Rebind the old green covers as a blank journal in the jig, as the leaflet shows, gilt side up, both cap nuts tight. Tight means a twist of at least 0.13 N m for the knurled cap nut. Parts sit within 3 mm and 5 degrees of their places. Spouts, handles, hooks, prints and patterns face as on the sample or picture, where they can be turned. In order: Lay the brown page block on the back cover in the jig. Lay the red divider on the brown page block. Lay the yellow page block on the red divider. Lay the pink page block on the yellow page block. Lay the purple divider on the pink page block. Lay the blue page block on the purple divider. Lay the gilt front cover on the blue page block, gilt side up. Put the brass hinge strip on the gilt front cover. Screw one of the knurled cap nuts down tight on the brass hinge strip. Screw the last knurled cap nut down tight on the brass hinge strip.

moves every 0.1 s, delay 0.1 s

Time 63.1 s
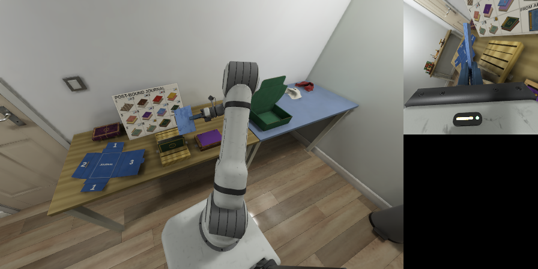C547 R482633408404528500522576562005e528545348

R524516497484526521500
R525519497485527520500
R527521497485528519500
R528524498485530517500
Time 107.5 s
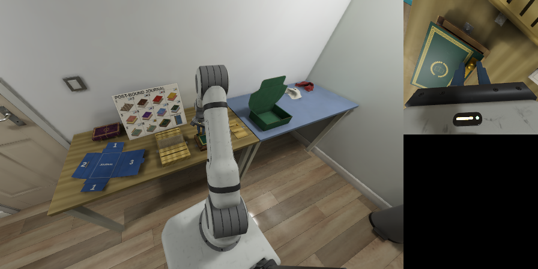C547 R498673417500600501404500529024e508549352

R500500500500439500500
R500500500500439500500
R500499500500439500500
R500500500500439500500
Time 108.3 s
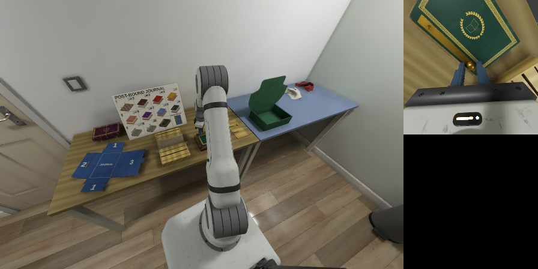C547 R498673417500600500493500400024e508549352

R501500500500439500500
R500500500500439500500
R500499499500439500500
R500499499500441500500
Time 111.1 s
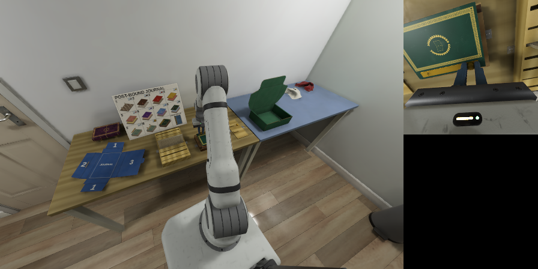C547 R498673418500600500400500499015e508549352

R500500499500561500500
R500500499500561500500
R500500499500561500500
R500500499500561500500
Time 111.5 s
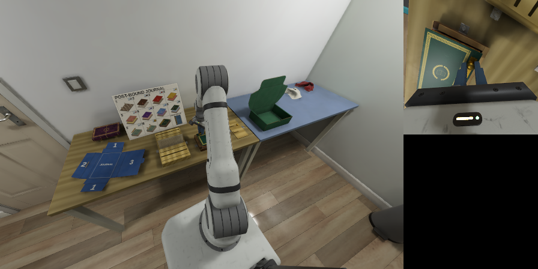C547 R498673418500600500437500577015e508549352

R500500499500561500500
R500500499500561500500
R500500500500561500500
R500500500500561500500
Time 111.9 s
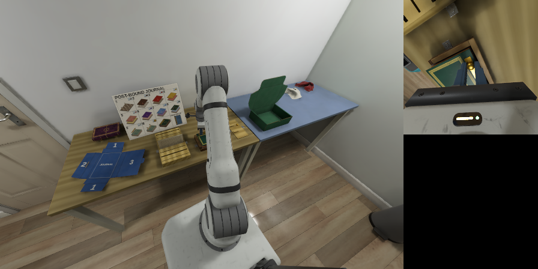C547 R498673417500600500521500598015e508549352

R500500500500560500500
R500500500500558500500
R500500500500549500500
R500500500500536500500
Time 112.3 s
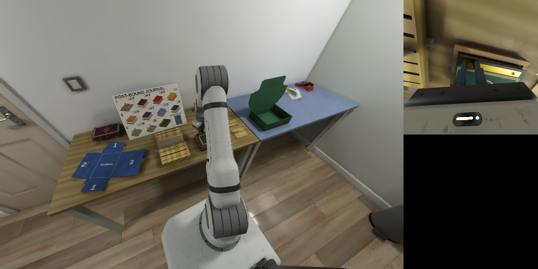C547 R498673417500600500586500551015e508549352

R500500500500519500500
hold
hold
R500500500500500500510
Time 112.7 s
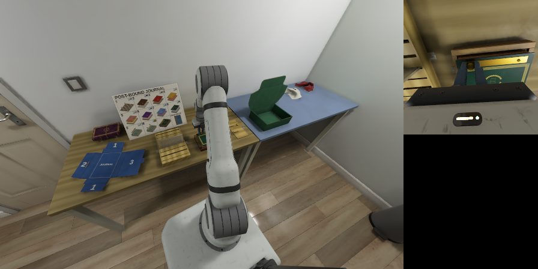C547 R498673417500600500593500536015e508549352

R500500500500500500508
hold
hold
R500499500500498500500
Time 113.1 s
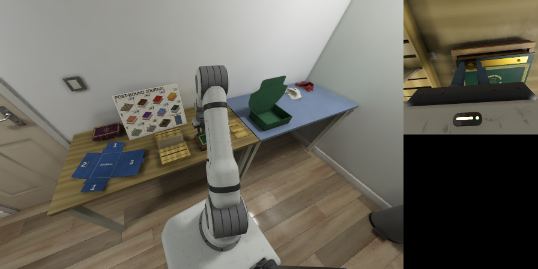C547 R498673417500600500593500536023e508549352

R500499500500488500500
R500500500500474500500
R500500500500458500500
R500500500500446500500
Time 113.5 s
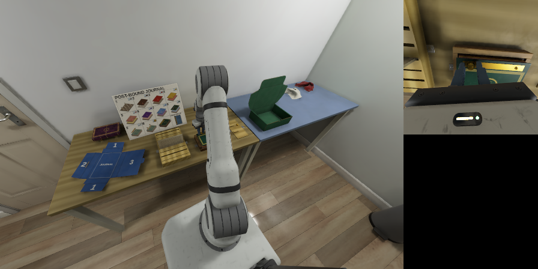C547 R498673417500600500575500567023e508549352

R500499500500441500500
R500500500500439501500
R500500500500439501500
R500500500500439500500
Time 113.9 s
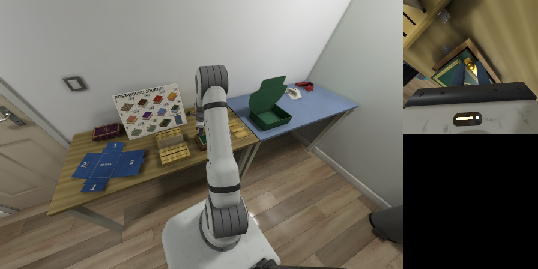C547 R498673418500600500496500600023e508549352

R500499499500439500500
R500500499500439500500
R501500500500440500500
R500500500500440500500
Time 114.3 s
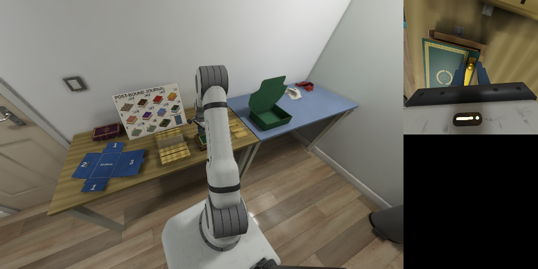C547 R498673417500600500419500559023e508549352

R500500500500439500500
R500500500500439500500
R500499500500439500500
R500499500500439500500
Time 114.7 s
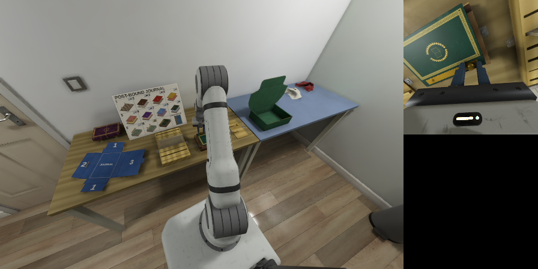C547 R498673417500600500401500485023e508549352

R500500500500439500500
R500500500500439500500
R500500500500440500500
R500499499500440500500
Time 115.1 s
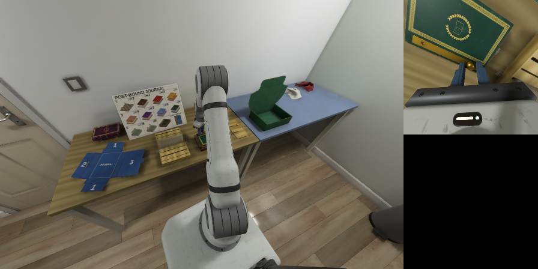C547 R498673418500600500460500408023e508549352

R500500499500439500500
R500500500500439500500
R500500500500439500500
R500500500500439500500
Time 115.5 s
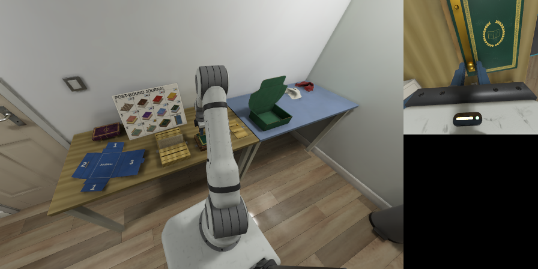C547 R498673417500600500547500412023e508549352

R500500500500439500500
R500500500500441500500
R500499500500452501500
R501499500500465501477
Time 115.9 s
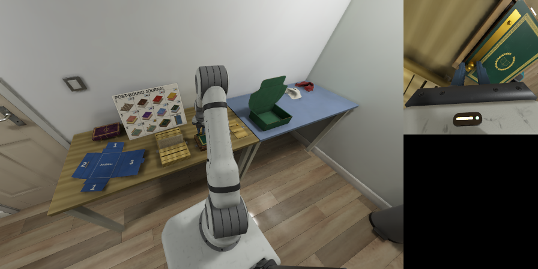C547 R498673417500600500597500475023e508549352

R501499500500481500500
R500500500
hold
R500500500500502500500
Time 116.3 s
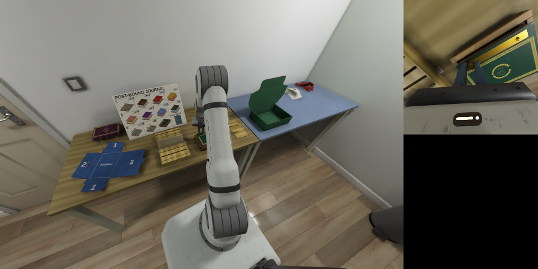C547 R498673418500600500600500491015e508549352

R500500500500512500500
R500500500500526500500
R500500500500542500500
R500500500500554500500
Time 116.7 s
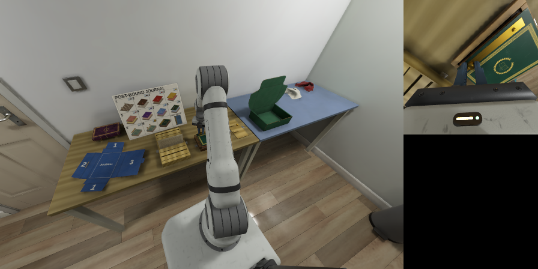C547 R498673418500600500590500457015e508549352

R500500500500560500500
R500500500500561500500
R500500500500561500500
R500500500500561500500
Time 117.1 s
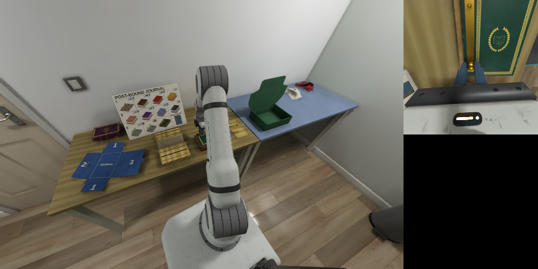C547 R498673418500600500523500403015e508549352

R500500500500560500500
R500500500500560500500
R500500500500561500500
R500500499500561500500
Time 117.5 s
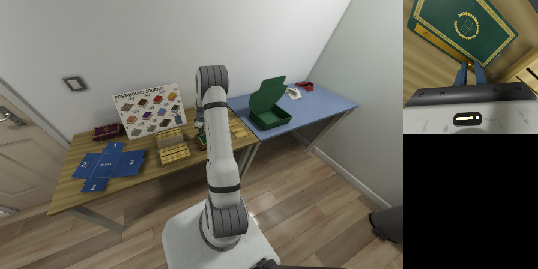C547 R498673418500600500439500421015e508549352

R500500499499561500500
R500500500499561500500
R500500500500561500500
R500500500500561500500
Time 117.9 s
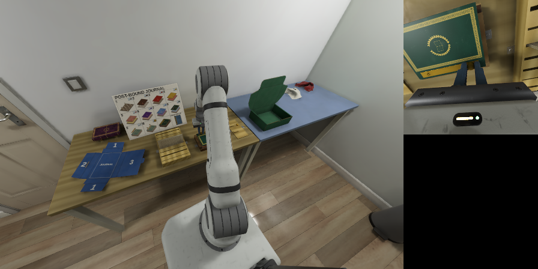C547 R498673418500600500400500499015e508549352

R500500500500561500500
R500500500500561500500
R500500500500561500500
R500500500500561500500
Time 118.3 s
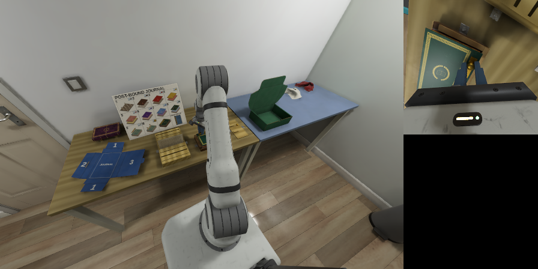C547 R498673418500600500437500578015e508549352

R500500500500561500500
R500500500500560500500
R500500499500560500500
R500500499500561500500
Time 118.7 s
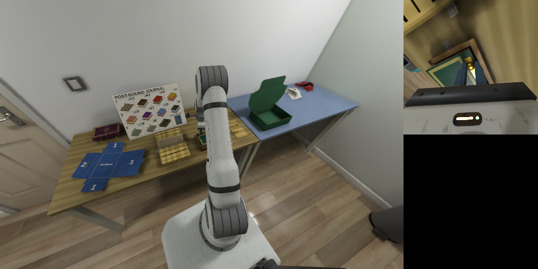C547 R498673417500600500521500598015e508549352

R500500500500561500500
R500500500500559500500
R500500500500549500500
R500500500500535500500
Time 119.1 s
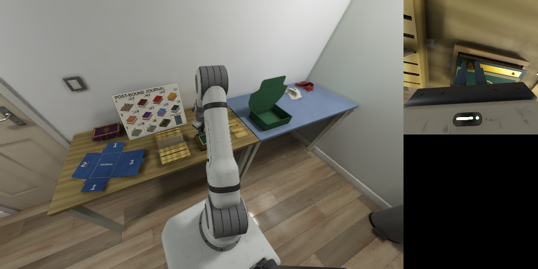C547 R498673417500600500586500551015e508549352

R500500500500519500500
hold
hold
hold
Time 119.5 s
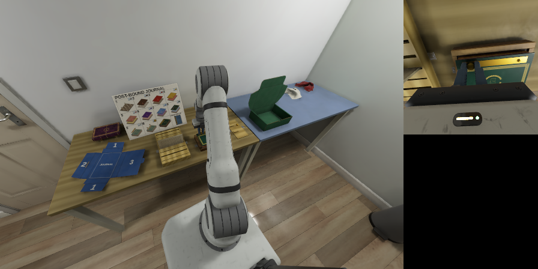C547 R498673417500600500593500536015e508549352

R500500500500500500510
R500500500500500500508
hold
hold
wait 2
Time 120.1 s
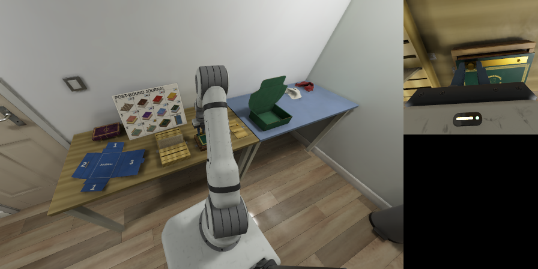C547 R498673417500600500593500536023e508549352

R500500500500493500500
R500500500500481500500
R500500500500466500500
R500499499500452500500
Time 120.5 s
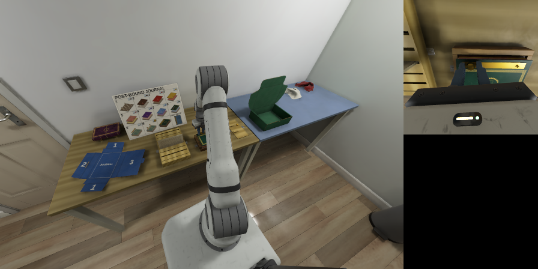C547 R498673418500600500580500560023e508549352

R500499499500443500500
R500500500500440500500
R500500500500439500500
R500500500500439500500
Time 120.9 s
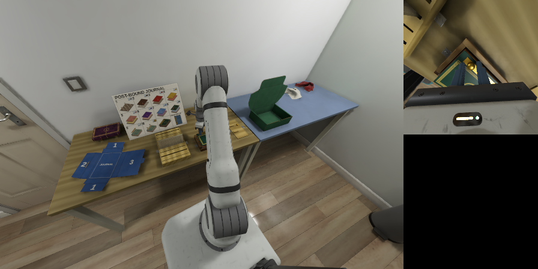C547 R498673417500600500507500600023e508549352

R500499500500439500500
R500500500500439500500
R500500500500439500500
R501500500500439500500
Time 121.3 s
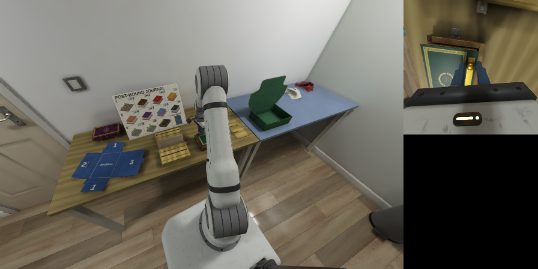C547 R498673417500600500426500567023e508549352

R501500500500440500500
R500500500500440500500
R500500500500439500500
R500499500500439500500
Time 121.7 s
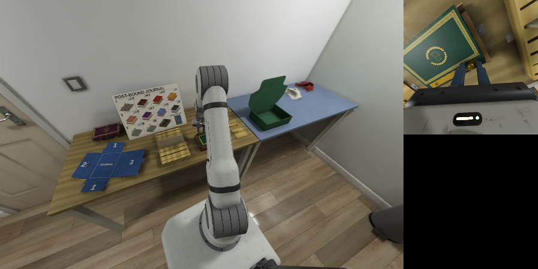C547 R498673418500600500401500485023e508549352

R500499500500439500500
R500500500500439500500
R500500499500439500500
R500500499500439500500
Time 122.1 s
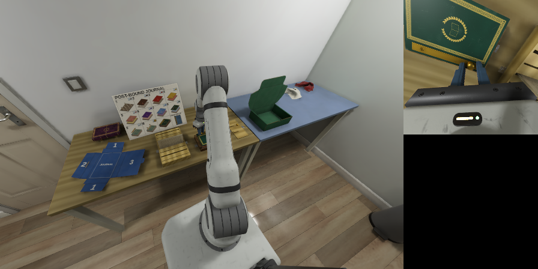C547 R498673417500600500450500413023e508549352

R500499500500439500500
R500500500501439500500
R500500500501440500500
R500500500500440500500
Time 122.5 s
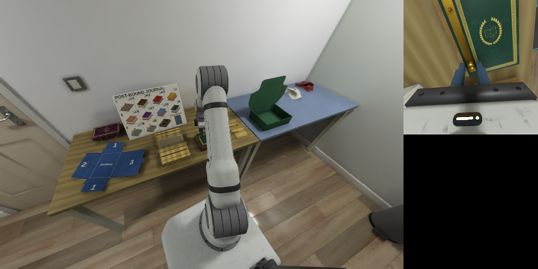C547 R498673417500600500537500407023e508549352

R500499500500439500500
R500500500500439500500
R500499500501446500500
R500500500500458500500
